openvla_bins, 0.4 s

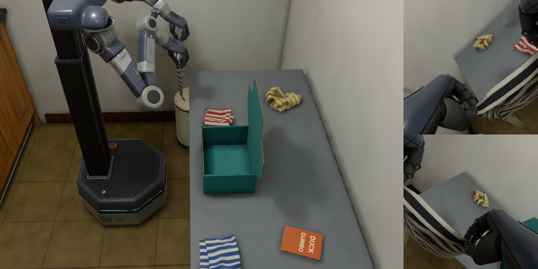R -103 -320 1826, 5 72 70, 99 -15 9, 0, tips 16 44 122, 21 58 124, 4 58 124, -13 54 122, -27 57 109. L -107 -455 1966, 4 73 68, -99 -5 11, 0, tips 16 -43 121, 21 -57 124, 4 -58 124, -12 -55 122, -28 -57 109. Base. Camera 2044, 0 -72 -69

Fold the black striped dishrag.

128 146 145 128 128 128 0 128 128 128 128 128 128 128 128 128 128 128 128 128 128 128 128 146 145 128 128 128 0 128 128 128 128 128 128 128 128 128 128 128 128 128 128 128 128 128 128
